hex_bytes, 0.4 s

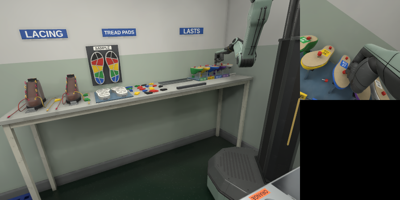R 657 155 1535, -20 95 24, -34 -29 89, 0, tips 27 53 96, 23 56 149, 8 52 90, -13 49 80. Base. Camera 1111, -2 31 95, 100 7 0

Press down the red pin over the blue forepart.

81F84A6F4800800800FFF8008008007FF7EE7F5800800800800800800801800803
